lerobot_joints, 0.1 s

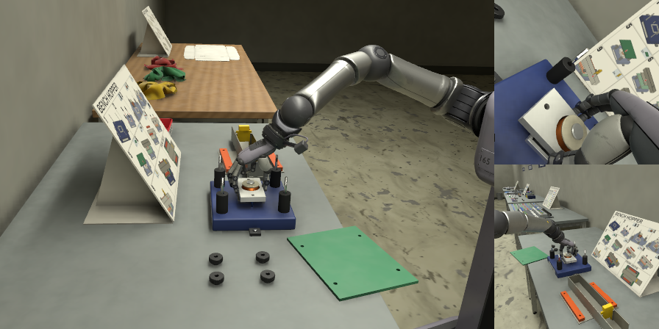R joints 118 26 43 69 -86 -48 61, 672 -179 58, 0 0 -100, 95 -30 0, 50, tips 12 8 104, 20 70 105, 5 70 105, -9 32 50. Torso joints 634. Base. Camera 1088 725 522, -38 -84 -38, -92 40 4
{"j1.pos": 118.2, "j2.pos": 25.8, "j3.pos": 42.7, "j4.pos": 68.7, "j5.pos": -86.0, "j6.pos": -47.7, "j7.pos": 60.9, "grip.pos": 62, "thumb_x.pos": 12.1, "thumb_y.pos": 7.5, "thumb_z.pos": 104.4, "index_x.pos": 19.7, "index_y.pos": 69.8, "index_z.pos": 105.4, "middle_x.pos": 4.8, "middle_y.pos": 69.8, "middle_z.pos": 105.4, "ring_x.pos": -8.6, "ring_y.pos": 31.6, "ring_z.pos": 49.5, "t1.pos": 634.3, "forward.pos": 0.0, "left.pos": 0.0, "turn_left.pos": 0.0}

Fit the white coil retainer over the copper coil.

{"j1.pos": 117.2, "j2.pos": 26.1, "j3.pos": 43.5, "j4.pos": 68.7, "j5.pos": -87.3, "j6.pos": -47.7, "j7.pos": 61.4, "grip.pos": 44, "thumb_x.pos": 15.1, "thumb_y.pos": 44.3, "thumb_z.pos": 94.4, "index_x.pos": 18.3, "index_y.pos": 51.0, "index_z.pos": 102.4, "middle_x.pos": 4.5, "middle_y.pos": 51.1, "middle_z.pos": 100.5, "ring_x.pos": -8.6, "ring_y.pos": 31.5, "ring_z.pos": 49.5, "t1.pos": 633.6, "forward.pos": -0.2, "left.pos": 0.0, "turn_left.pos": 0.0}
